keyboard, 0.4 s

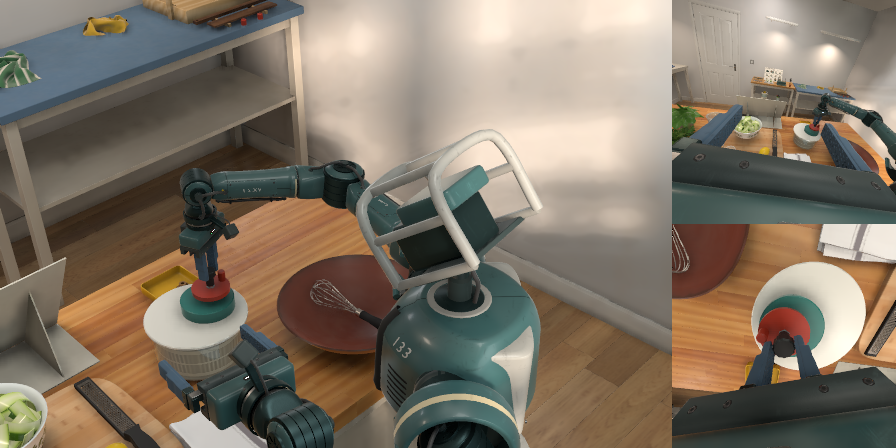R -326 1137 1582, -1 100 1, -41 1 -91, 29. L -201 777 898, -60 7 79, 80 4 60, 110. Base. Camera 1345, -3 55 84, 100 5 0

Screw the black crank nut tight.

R> e11 x28
